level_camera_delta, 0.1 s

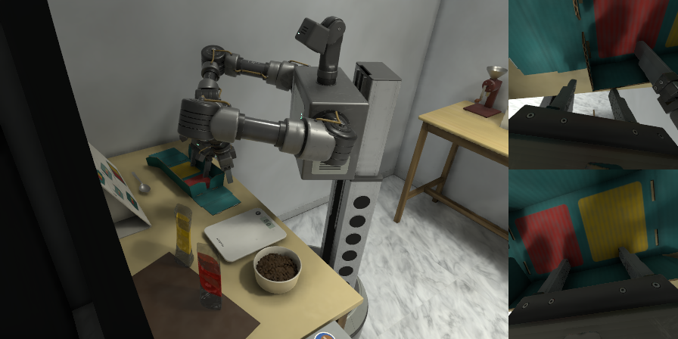R -200 792 1236, -18 97 -14, -61 0 79, 90. L -81 762 1156, 15 97 18, -31 -13 94, 60. Base. Camera 808, 1 54 84, 100 -3 0

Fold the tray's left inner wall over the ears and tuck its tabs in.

R498514500501500500500 L484496490500500500500 B500500500
